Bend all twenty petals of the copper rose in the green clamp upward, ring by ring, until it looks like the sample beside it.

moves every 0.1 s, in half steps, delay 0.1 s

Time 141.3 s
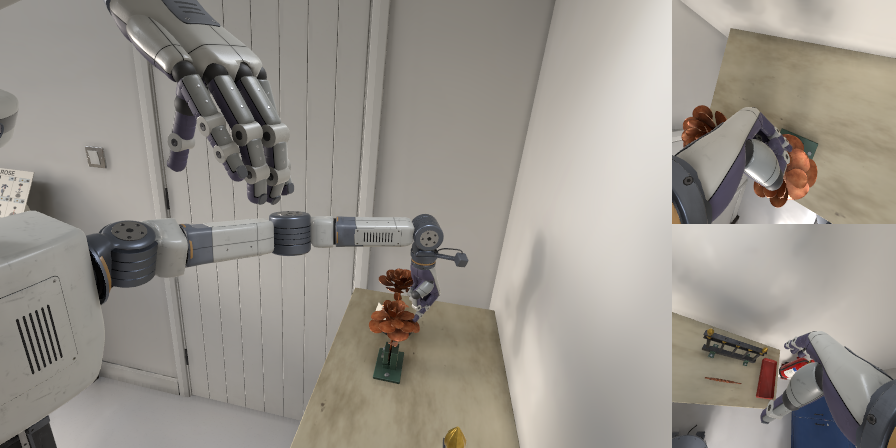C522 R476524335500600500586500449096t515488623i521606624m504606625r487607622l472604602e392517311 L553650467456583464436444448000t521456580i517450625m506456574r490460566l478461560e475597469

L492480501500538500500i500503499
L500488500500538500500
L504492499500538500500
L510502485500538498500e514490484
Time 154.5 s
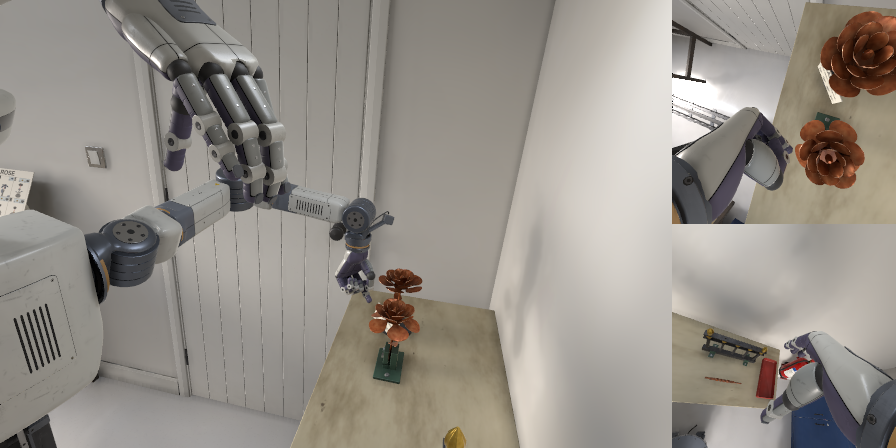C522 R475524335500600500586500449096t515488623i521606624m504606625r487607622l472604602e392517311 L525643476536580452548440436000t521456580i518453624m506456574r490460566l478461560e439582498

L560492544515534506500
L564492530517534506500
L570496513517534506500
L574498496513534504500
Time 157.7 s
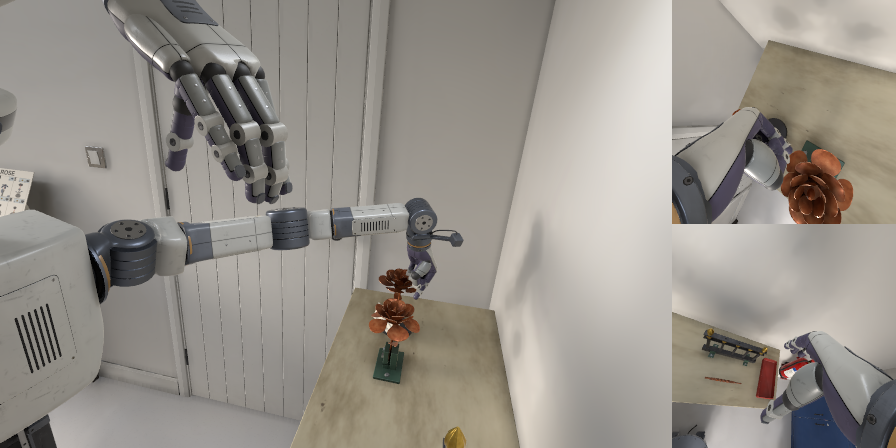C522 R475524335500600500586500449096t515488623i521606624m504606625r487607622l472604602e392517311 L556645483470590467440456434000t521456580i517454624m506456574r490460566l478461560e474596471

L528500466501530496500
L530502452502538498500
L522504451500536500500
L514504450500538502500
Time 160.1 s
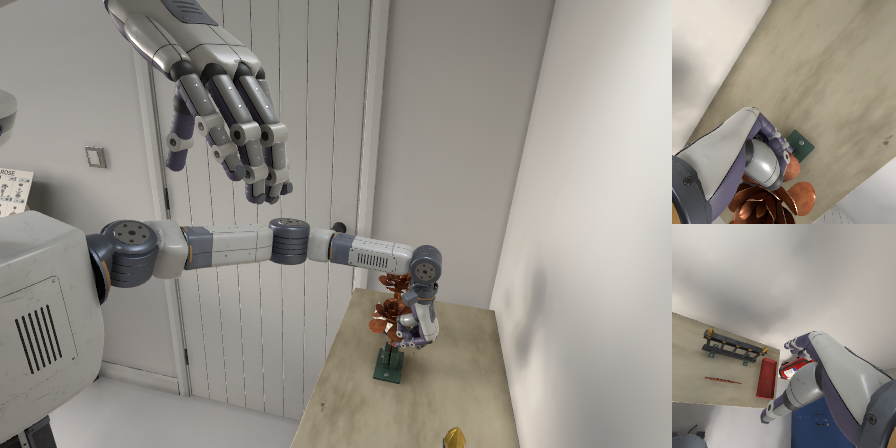C522 R475524335500600500586500449096t515488623i521606624m504606625r487607622l472604602e392517311 L544661454447580528429440538000t521456580i517453624m506456574r490460566l478461560e474603469

L497460496502494502500
L500470500500488502500
L504480501500484502500
L506490501500482500500
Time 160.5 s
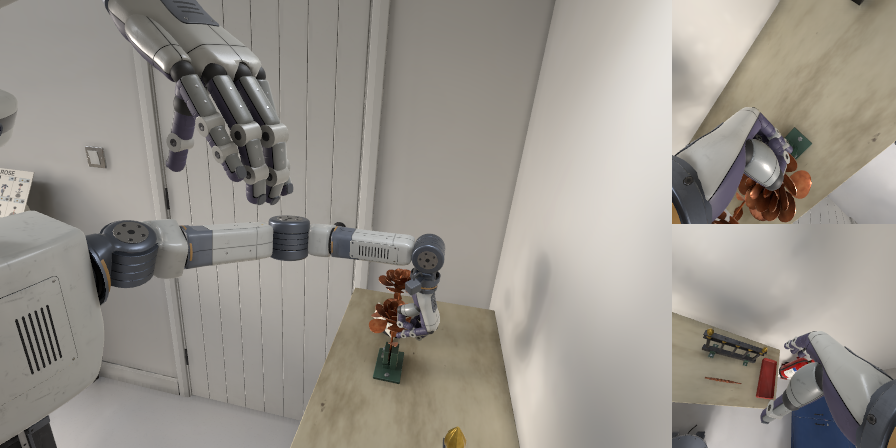C522 R475524335500600500586500449096t515488623i521606624m504606625r487607622l472604602e392517311 L543653453445579526429439535000t521456580i517453624m506456574r490460566l478461560e474601469

L512496498500480500500i499498501
L530506498499476494500
L550518499496476486500
L565532520495478478500e515500474
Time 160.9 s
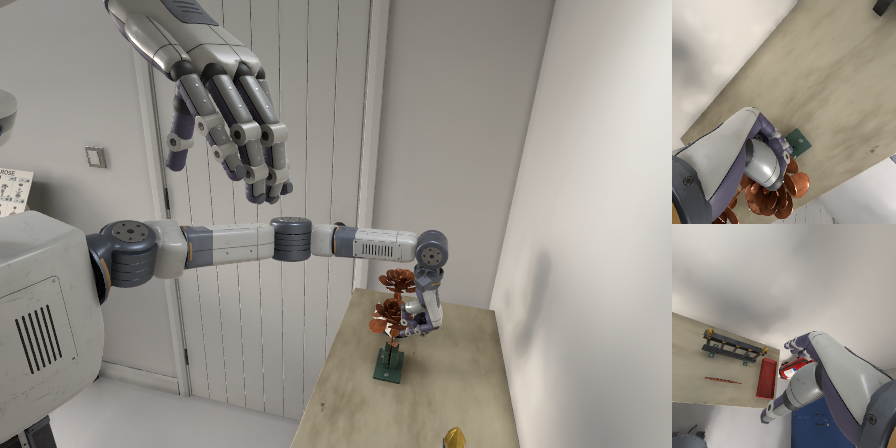C522 R475524335500600500586500449096t515488623i521606624m504606625r487607622l472604602e392517311 L546652453443580518424440523000t521456580i517453624m506456574r490460566l478461560e476601467

L569540547494478473500i500499500e514506480
L551532566497480478500e506508485
L525522565498482488500e507502491
L500512546500486500500i500498501
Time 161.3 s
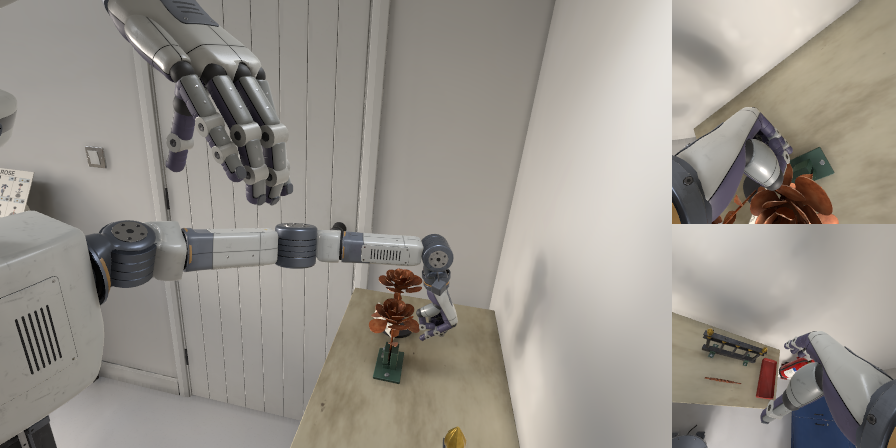C522 R476524335500600500586500449096t515488623i521606624m504606625r487607622l472604602e392517311 L559659460453588506413453512000t521456580i518454624m506456574r490460566l478461560e479602461

L487506522501490508500i500498501
L488488504503496508500
L498470498503502504500
L500462498500506502500
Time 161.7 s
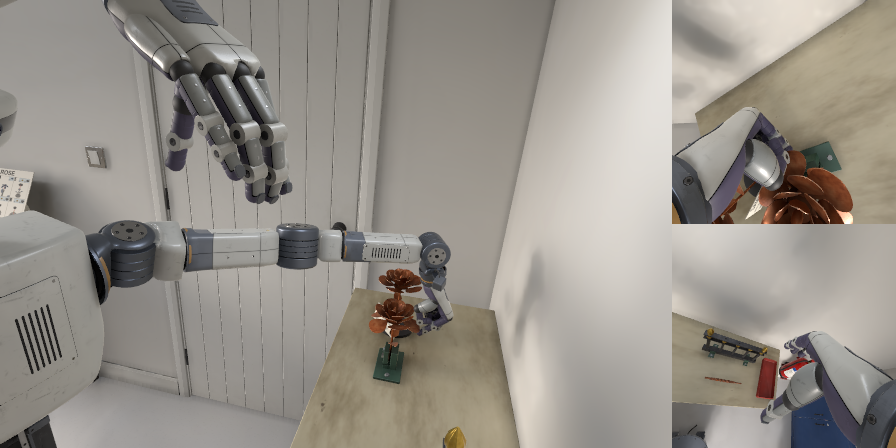C522 R475524335500600500586500449096t515488623i521606624m504606625r487607622l472604602e392517311 L558660466451587503413451505000t521456580i518452625m506456574r490460566l478461560e480601460

L498464498500510502500
L498472500500512500500i500504499
L500482498500516498500
L502488498499518496500i500505498
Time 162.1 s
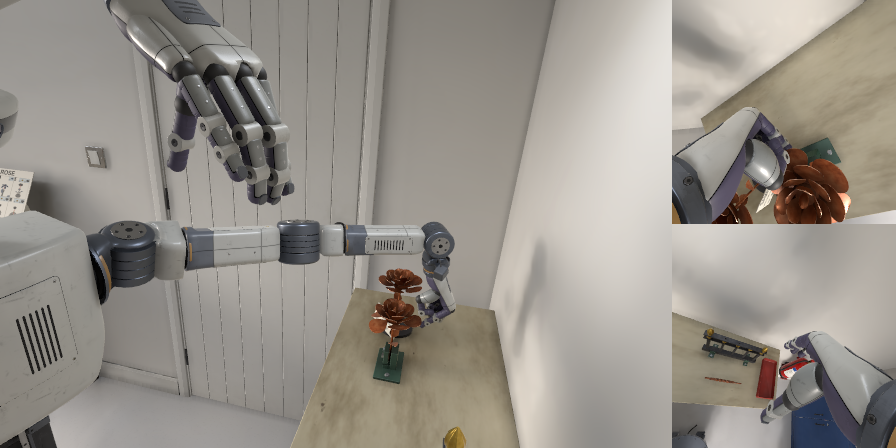C522 R476524335500600500586500449096t515488623i521606624m504606625r487607622l472604602e392517311 L558653466450587506414450511000t521456580i517450625m506456574r490460566l478461560e481598460

L506494501499520494500
L513506520496520486500i500504499
L516522544493520479500i500502500
L501540568493520477500
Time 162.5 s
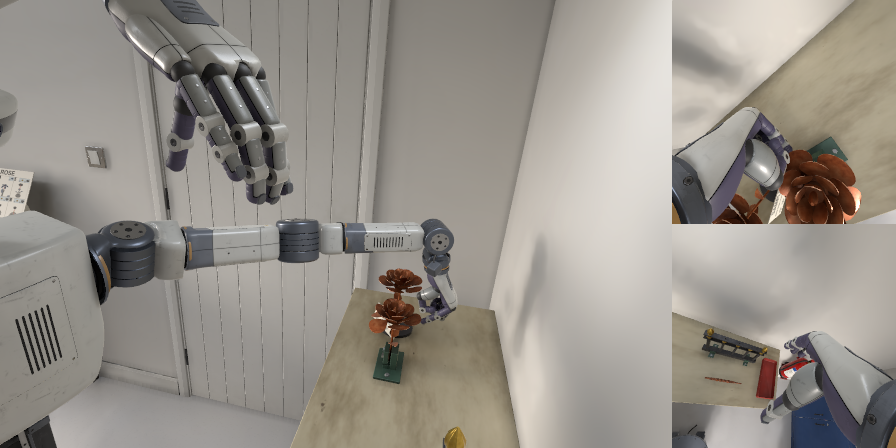C522 R476524335500600500586500449096t515488623i521606624m504606625r487607622l472604602e392517311 L560652467457589512414455523000t521456580i517454624m506456574r490460566l478461560e480598461

L482552581494520485500i500499500
L462540564501516504500
L452524535509514519500
L465510511508508517500
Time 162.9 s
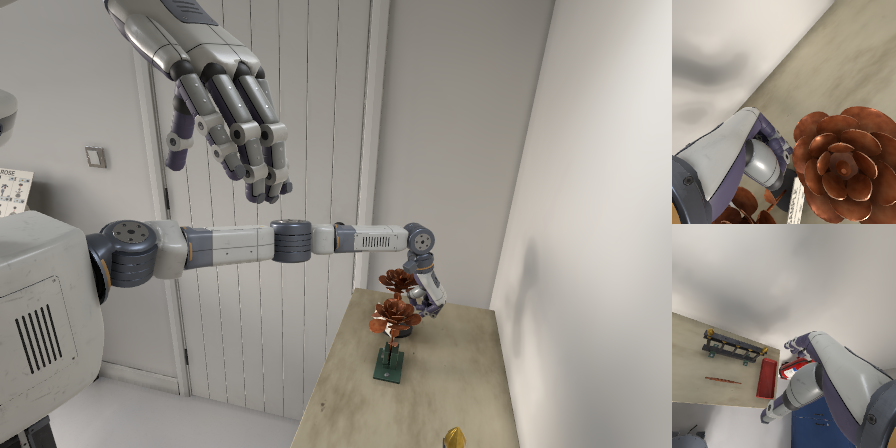C522 R475524336500600500586500449096t515488623i521606624m504606625r487607622l472604602e392517311 L557661482466593514414463537000t521456580i518455624m506456574r490460566l478461560e476602467

hold
hold
hold
L492502489503502506500i499498501
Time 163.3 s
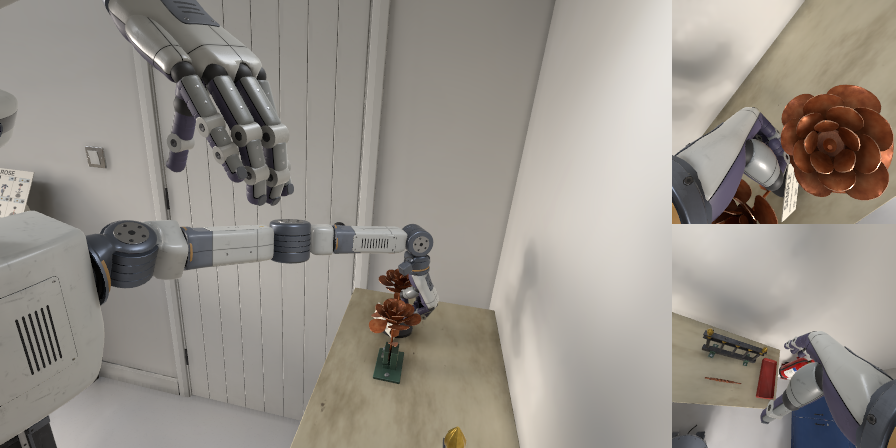C522 R476524335500600500586500449096t515488623i521606624m504606625r487607622l472604602e392517311 L553663483460590519419456538000t521456580i518454624m506456574r490460566l478461560e475602468

L489502481506500511500i499497501
L497488492503494506500i499497501
L504466514499488496500
L501454522499480496500
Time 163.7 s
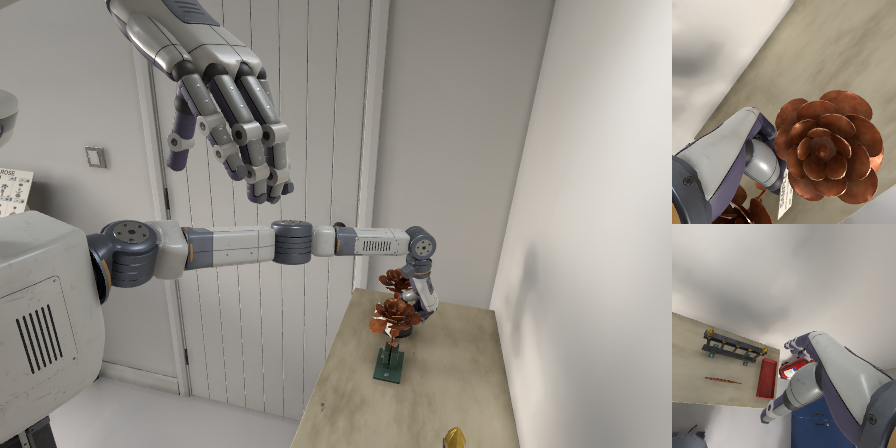C522 R476524335500600500586500449096t515488623i521606624m504606625r487607622l472604602e392517311 L552662481456587520421451536000t521456580i517451625m506456574r490460566l478461560e476602467

L496454517500474502500i500502499
L497464506501470504500
L500476500500466502500i501506498
L502486498500466502500
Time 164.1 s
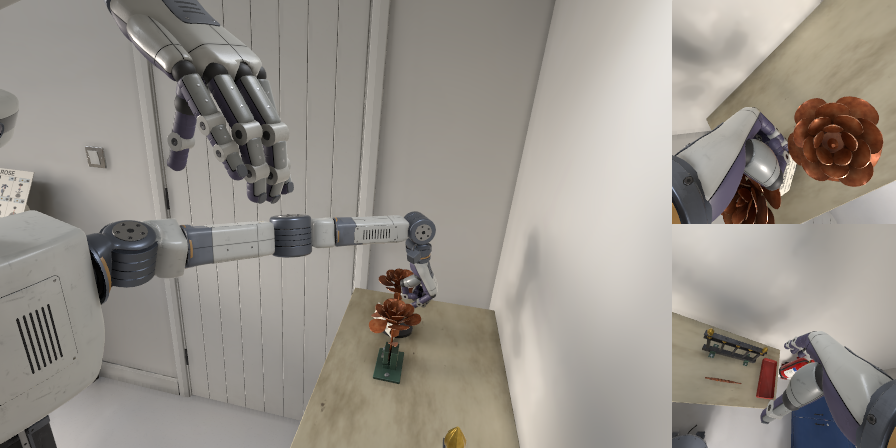C522 R476524336500600500586500449096t515488623i521606624m504606625r487607622l472604602e392517311 L552654485453587512415452522000t521456580i516448626m506456574r490460566l478461560e476598468

L504488499500464500500i501505499
L509486507499464496500i501505499
L512478513501464492500
L498462512500462498500i501505498
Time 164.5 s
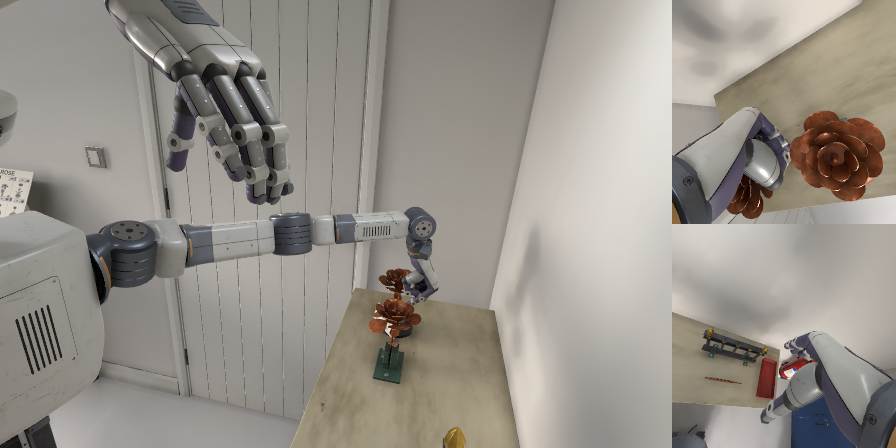C522 R476524335500600500586500449096t515488623i521606624m504606625r487607622l472604602e392517311 L553651485452588499412452499000t521456580i517450625m506456574r490460566l478461560e476597468

L479452511501462504500i500499500
L471464512499464506500i500499500
L470482514499464504500i499496501e471490538
L471494512499462504500e469490536
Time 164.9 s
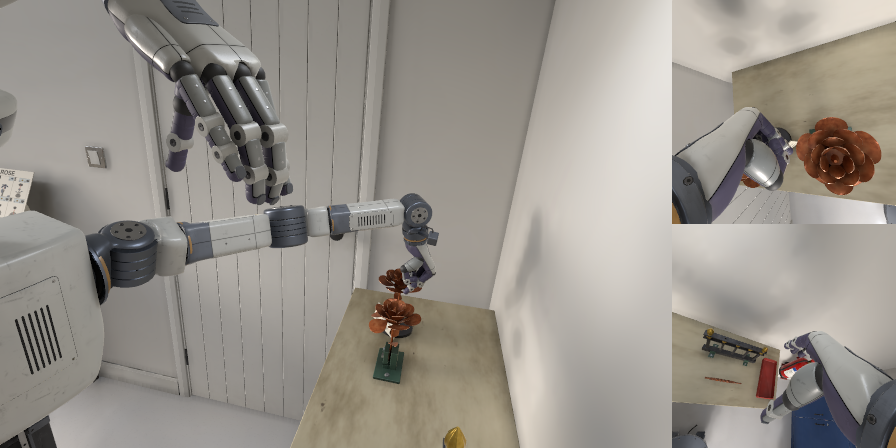C522 R475524335500600500586500449096t515488623i521606624m504606625r487607622l472604602e392517311 L550643487453587486416451475000t521457580i518455623m506456574r490460566l478461560e472595474

L471500510499462504500
L471500508498462502500i500498501
L469500506498462502500
L468500502498462502500
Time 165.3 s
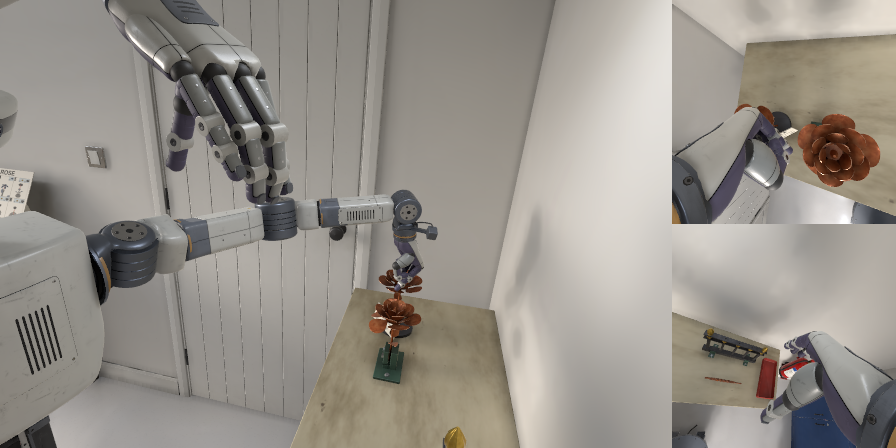C522 R476524335500600500586500449096t515488623i521606624m504606625r487607622l472604602e392517311 L544642488457586473427450454000t521456580i518454624m506456574r490460566l478461560e465593481

L470500500498464500500i499499500
L469500498498464500500
L469500496498462502500
L471500492498462502500i500498501
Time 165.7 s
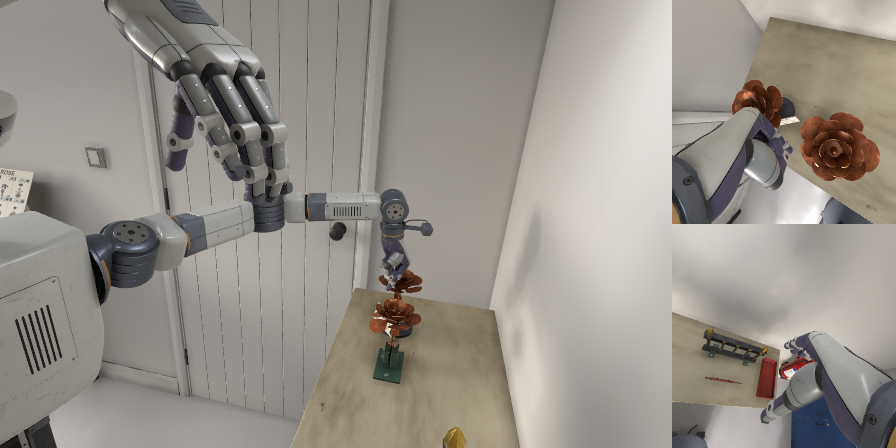C522 R475524335500600500586500449096t515488623i521606624m504606625r487607622l472604602e392517311 L538642488466586462442449436000t521456580i518454624m506456574r490460566l478461560e457591488

L470502490498462500500i500498501
L470512490498464500500
L469528492496464503500
L475546495496462503500
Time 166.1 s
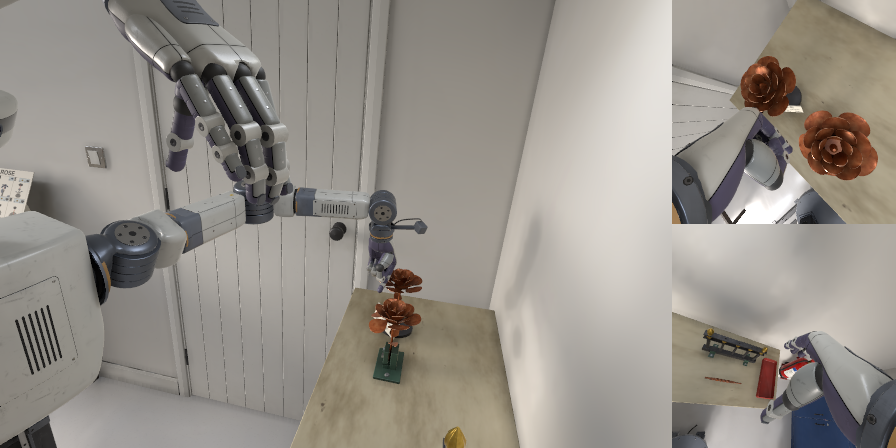C522 R475524335500600500586500449096t515488623i521606624m504606625r487607622l472604602e392517311 L532643486477585453462448424000t521456580i518453624m506456574r490460566l478461560e450587493

L482560502496462503500
L488564504496464501500
L495558505498464500500
L504540499498464500500
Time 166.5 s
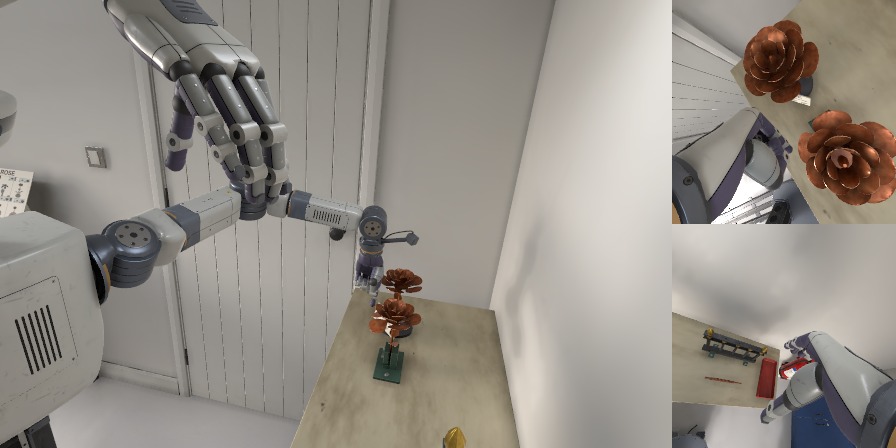C522 R475524335500600500586500449096t515488623i521606624m504606625r487607622l472604602e392517311 L528655485490584446485445418000t521456580i518453624m506456574r490460566l478461560e446585495

L511524490498464500500
L514514484498466500500
L514506480498468500500
L502488488498470500500
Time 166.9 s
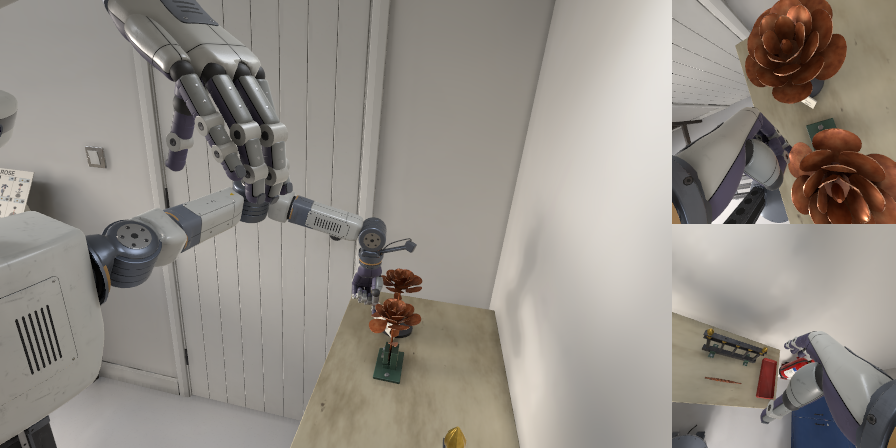C522 R475524335500600500586500449096t515488623i521606624m504606625r487607622l472604602e392517311 L530661484504583444506444418000t521456580i518453624m506456574r490460566l478461560e448587494

L493470495498470500500
L492462497498470498500
L496462497498472498500i500503499
L496472497498472500500
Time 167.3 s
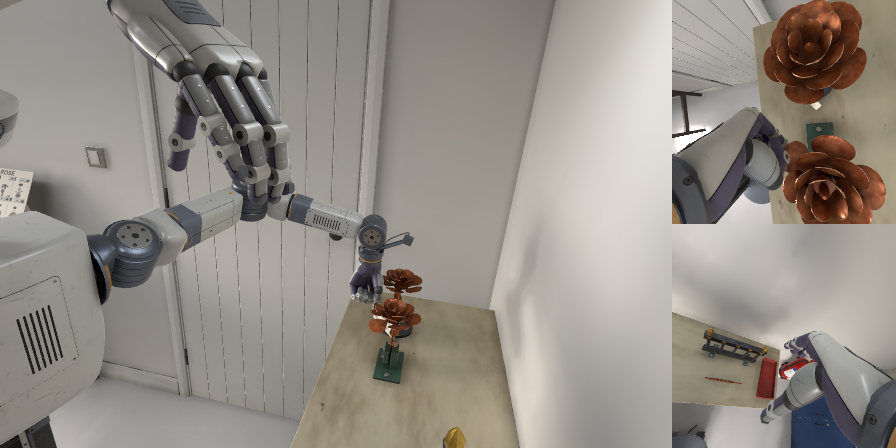C522 R476524335500600500586500449096t515488623i521606624m504606625r487607622l472604602e392517311 L530657483517582445525443422000t521456580i517450625m506456574r490460566l478461560e447585494

L498482500498472500500i500504499
L498490502498474500500
L492496501500476498500i500504499
L472508490500478498500
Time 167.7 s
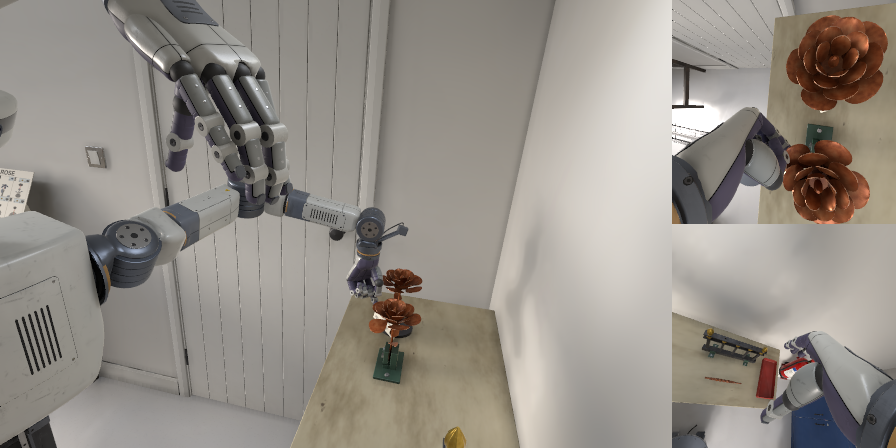C522 R476524335500600500586500449096t515488623i521606624m504606625r487607622l472604602e392517311 L530652482528581449540442429000t521456580i517452625m506456574r490460566l478461560e445584495

L452520474498478498500
L450536444496480499500i500499500e471488512
L463544420494482497500i500498501
L493538418493482495500
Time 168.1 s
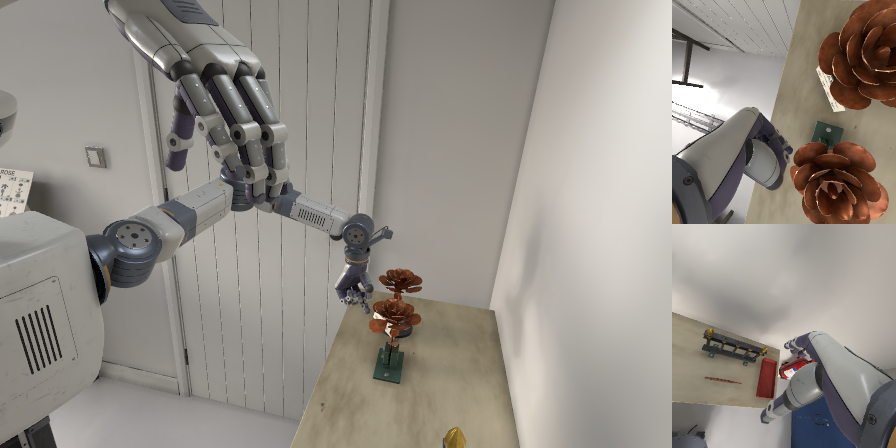C522 R475524335500600500586500449096t515488623i521606624m504606625r487607622l472604602e392517311 L523656477538580453550440437000t521456580i518454624m506456574r490460566l478461560e439580498

L520524437493482495500
L530512468493484495500
L525506493496486497500
L508486499497488496500
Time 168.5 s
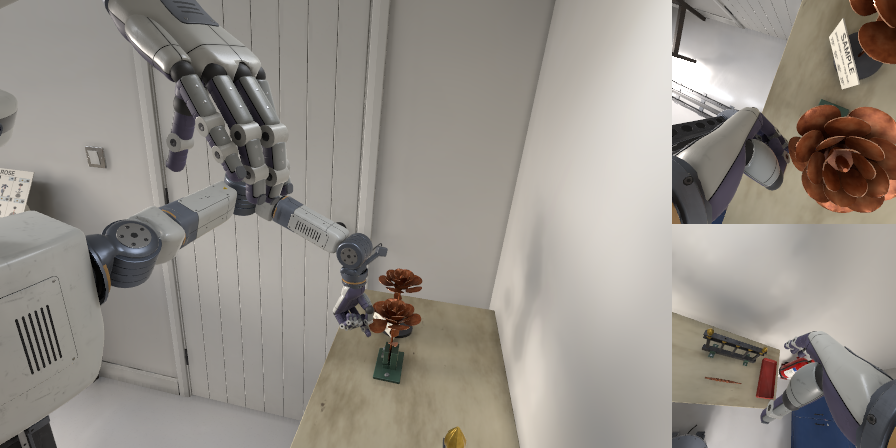C522 R476524335500600500586500449096t515488623i521606624m504606625r487607622l472604602e392517311 L525662464547576455555435447000t521456580i518452625m506456574r490460566l478461560e443583496

L495464493498490498500
L493454491498494498500
L497458494500496498500
L500470500i500503499
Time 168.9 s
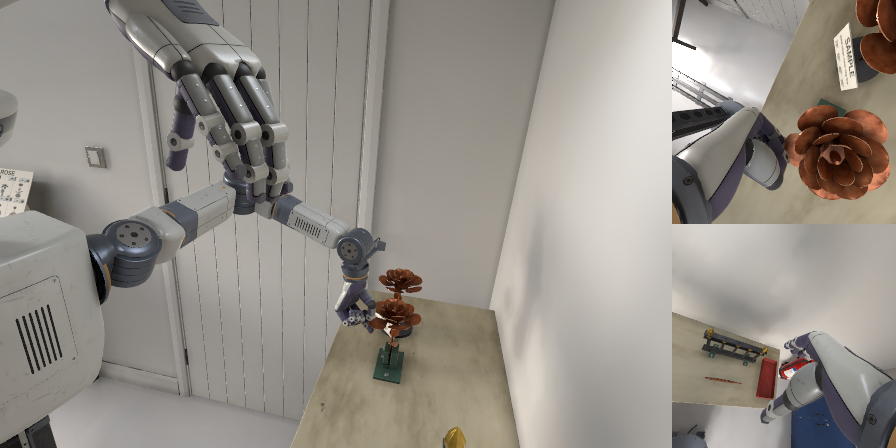C522 R475524335500600500586500449096t515488623i521606624m504606625r487607622l472604602e392517311 L525656463551575457557433452000t521456580i517450625m506456574r490460566l478461560e441582497

L501482504i500504499
L499492506498502500500
L493492505498504498500i500504499
L475480495500506498500
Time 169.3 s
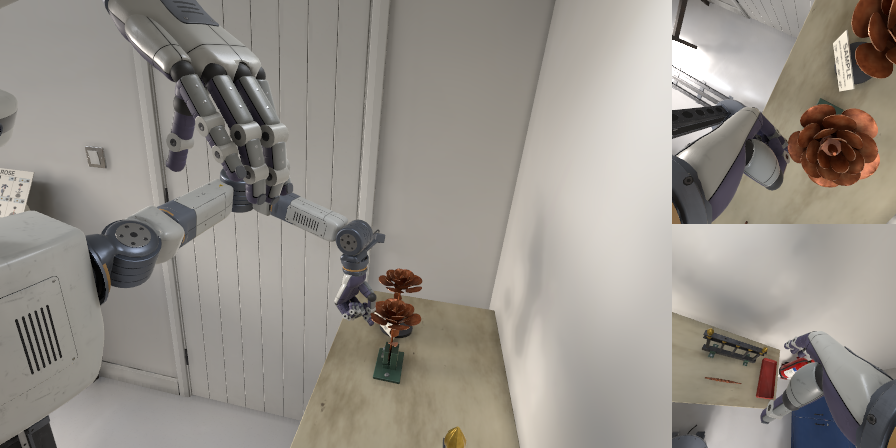C522 R476524335500600500586500449096t515488623i521606624m504606625r487607622l472604602e392517311 L525652463552574457557433453000t521456580i517452625m506456574r490460566l478461560e440581497

L459472483500506500500
L468478486
L487492494i500498501
hold
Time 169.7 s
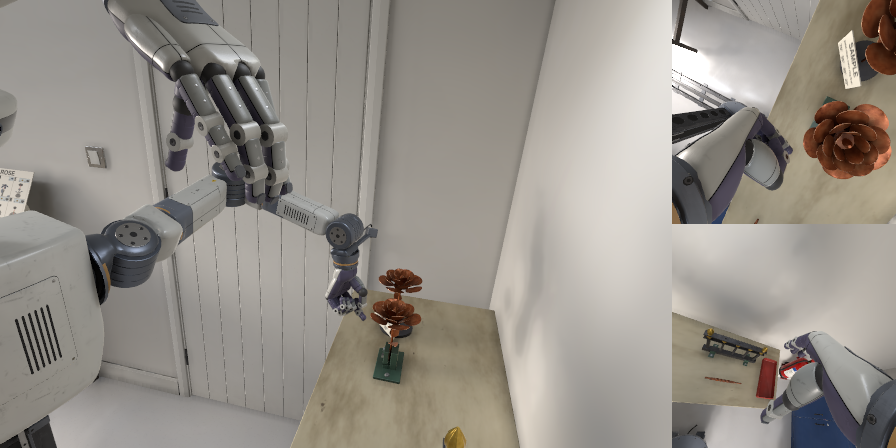C522 R475524335500600500586500449096t515488623i521606624m504606625r487607622l472604602e392517311 L519647461551574455555432451000t521456580i518454624m506456574r490460566l478461560e435578499

hold
hold
hold
L496468499502502502500
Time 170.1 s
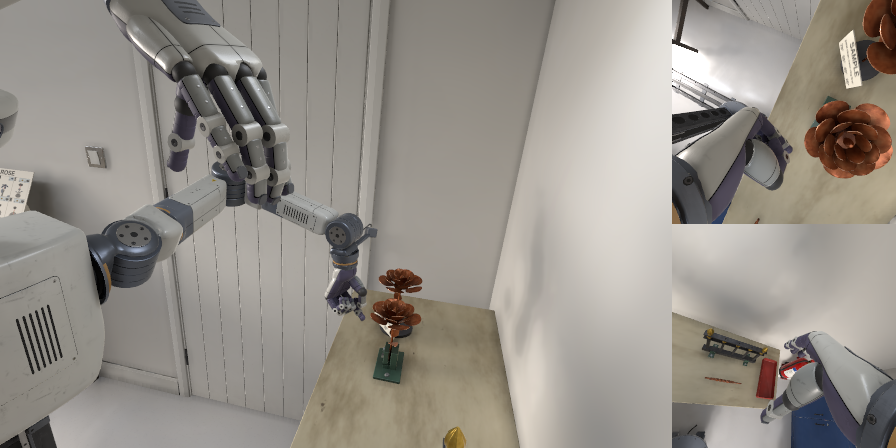C522 R476524335500600500586500449096t515488623i521606624m504606625r487607622l472604602e392517311 L519648461550574455555433451000t521456580i518453624m506456574r490460566l478461560e435578499

L495434495504502503500
L488408487505500505500e494502503
L481404478505500505500e498508502
L479424479
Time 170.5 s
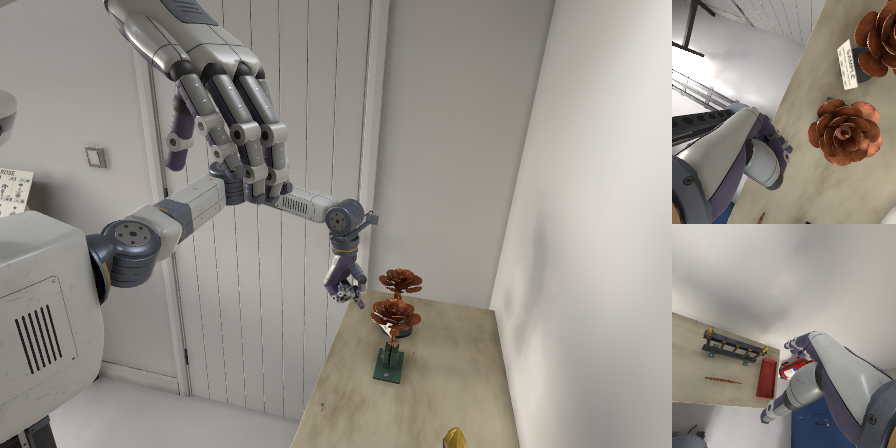C522 R475524335500600500586500449096t515488623i521606624m504606625r487607622l472604602e392517311 L518636460548576457557435449000t521456580i518453624m506456574r490460566l478461560e434578499

L482452482503500504500
L484466484
L484468486e497466494
L484468486500500502500e487432492
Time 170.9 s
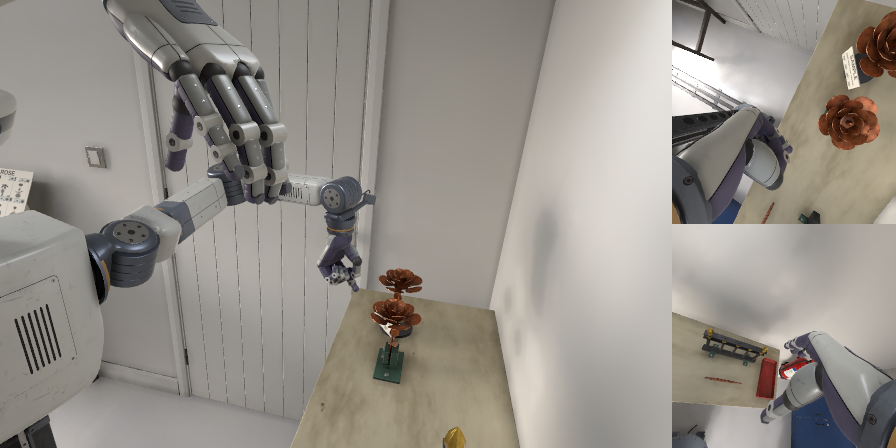C522 R475524335500600500586500449096t515488623i521606624m504606625r487607622l472604602e392517311 L513624456547578458558437448000t521456580i518453624m506456574r490460566l478461560e434579499

L477464479503500504500e483398480
L468454468504500503500e477372465
L461452461505500505500e474370455
L465462462503500506500e478400456
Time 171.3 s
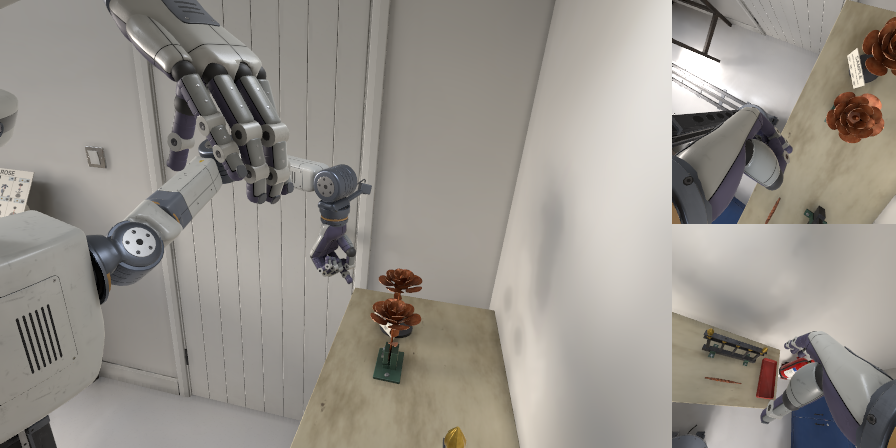C522 R476524335500600500586500449096t515488623i521606624m504606625r487607622l472604602e392517311 L508616452545580460559440447000t521456580i518453624m506456574r490460566l478461560e431559495

L474478471503500504500e485434466
L486490488e491468481
Le497490494
hold
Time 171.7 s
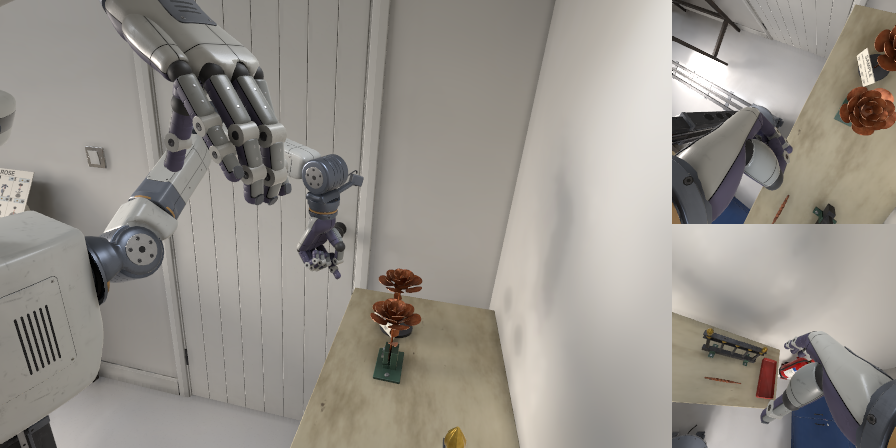C522 R475524335500600500586500449096t515488623i521606624m504606625r487607622l472604602e392517311 L502610445543582462561443445000t521456580i518453624m506456574r490460566l478461560e427543488

hold
Li499498501
L500500498t499500511i499488503m500500506r500501502l500501500
Lt498510532i499469505m499492527r500503517l501503508
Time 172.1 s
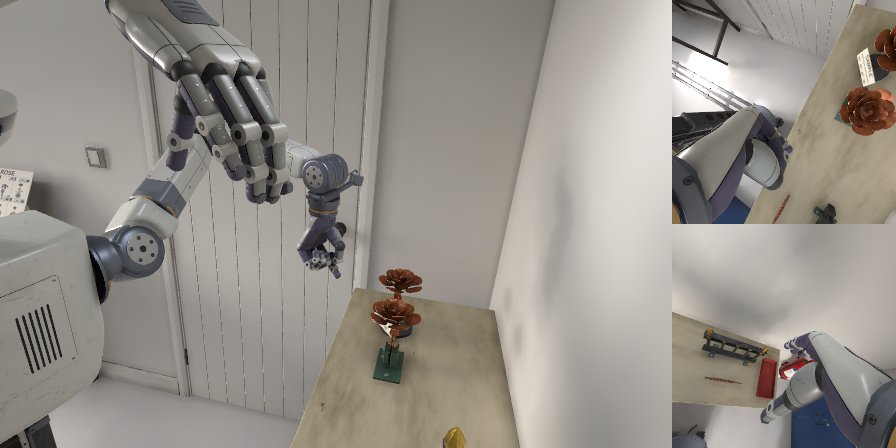C522 R475524335500600500586500449096t515488623i521606624m504606625r487607622l472604602e392517311 L502610446543582462561442446000t521456580i517452625m506456574r490460566l478461560e427543488

Lt495536542i502458502m498467545r498483545l500496532
Lt495553530i503461498m498445542r497450553l495468547
Lt497545512i504471496m499451523r498435535l496434532
Lt499524500i503481495m500474505r500456512l496444512
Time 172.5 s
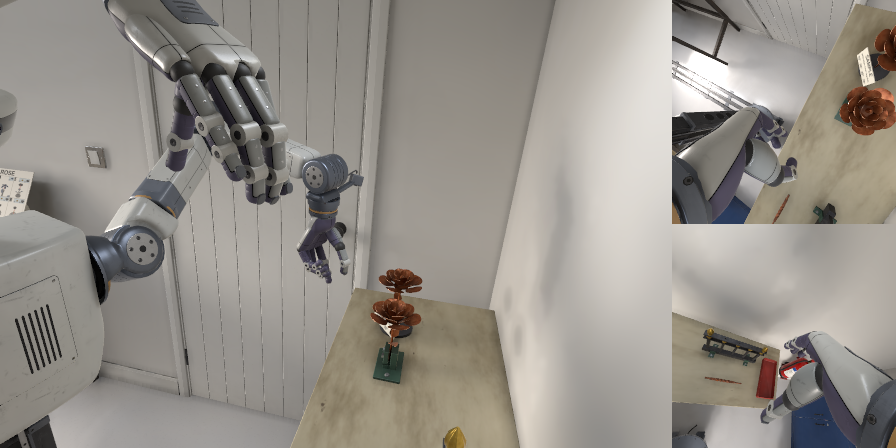C522 R475524335500600500586500449096t515488623i521606624m504606625r487607622l472604602e392517311 L503610446543582462561442446051t516486623i518414629m504427620r488445611l477457593e427543488

Lt500509499i502488497m500486500r501480499l497469496
Lr500490498l499491496
Ll499494497
Ll499494497
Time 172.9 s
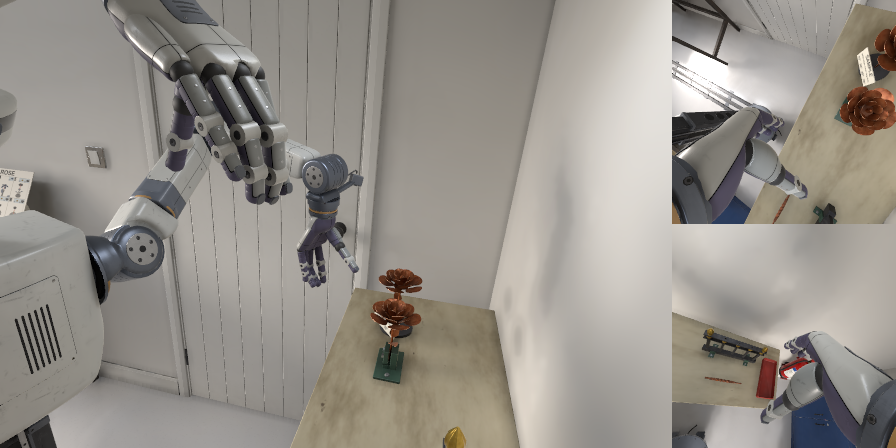C522 R475524335500600500586500449096t515488623i521606624m504606625r487607622l472604602e392517311 L502610446543582462561442446096t516512623i521397625m504396626r488398622l473402605e427543488

hold
hold
hold
hold
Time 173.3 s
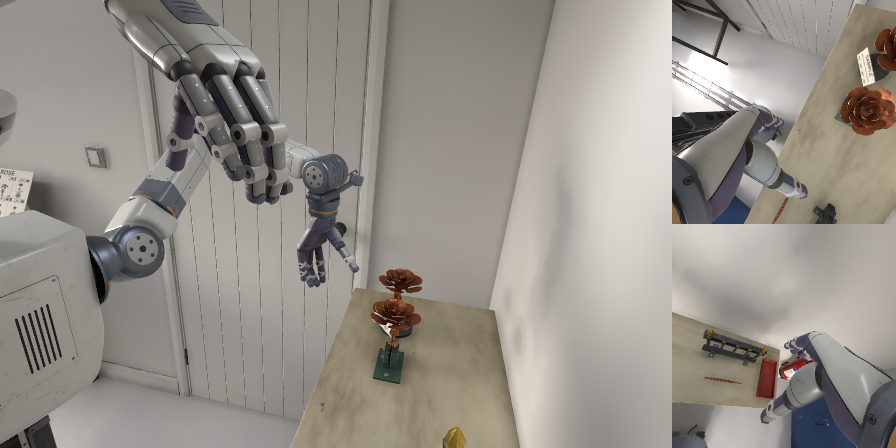C522 R475524335500600500586500449096t515488623i521606624m504606625r487607622l472604602e392517311 L502610446543582462561442446096t516511623i521395625m504394626r488393621l472396602e427543488

hold
hold
hold
hold
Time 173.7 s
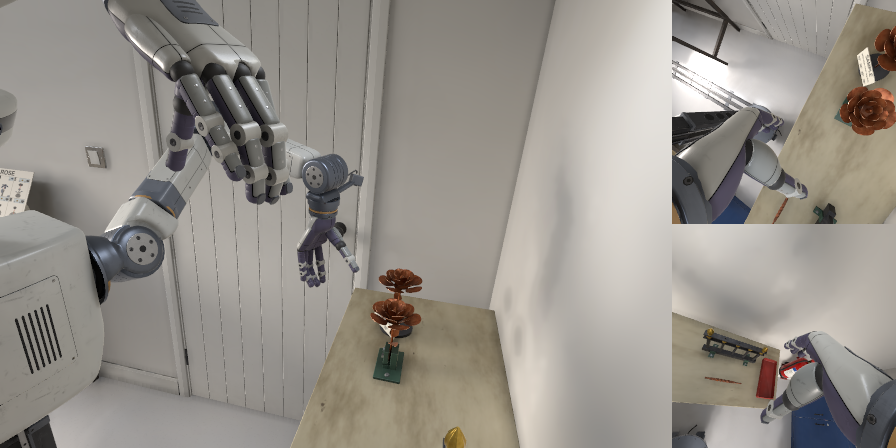C522 R475524335500600500586500449096t515488623i521606624m504606625r487607622l472604602e392517311 L502610446543582462561442446096t516512623i521395625m504394626r488393621l472396602e427543488

hold
hold
